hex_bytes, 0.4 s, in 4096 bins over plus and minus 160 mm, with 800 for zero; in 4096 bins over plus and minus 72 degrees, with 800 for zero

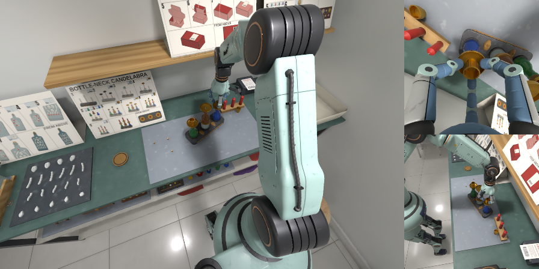R 87 571 577, -1 100 0, -86 0 -51, 34, tips 0 -25 146, 22 12 146, -22 13 147. Base. Head -20 57. Camera 746, 0 84 54, 100 0 0

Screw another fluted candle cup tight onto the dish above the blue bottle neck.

8008008007FA809288CBD8008348007CB7E680182E7DF801800800800800800
